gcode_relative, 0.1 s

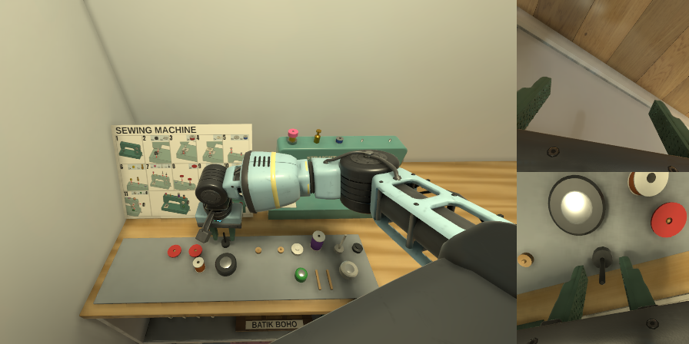R 506 -70 823, 0 0 -100, 41 91 0, 37. L 46 355 372, 3 12 -99, -100 1 -3, 110. Base. Head -22 43. Camera 151 -31 1390, 68 -27 -68, -38 -93 0

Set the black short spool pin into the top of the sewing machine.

T1 G91 G1 X0.0 Y-0.3 Z-8.4
